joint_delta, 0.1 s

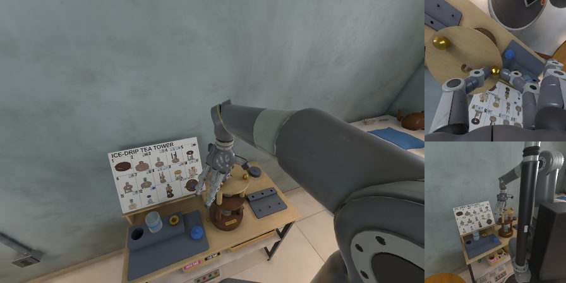R joints -3 -3 21 111 -21 87 -148, 421 180 335, -4 3 -100, -83 56 5, 21, tips 0 -23 175, 30 108 170, 0 21 178, -30 95 176. Torso joints 645. Base. Camera 27 167 811, 81 9 -58, 12 -99 0

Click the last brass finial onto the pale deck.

R500500500500500500500518t500488500i500508494m500512500r500515492 B500500500
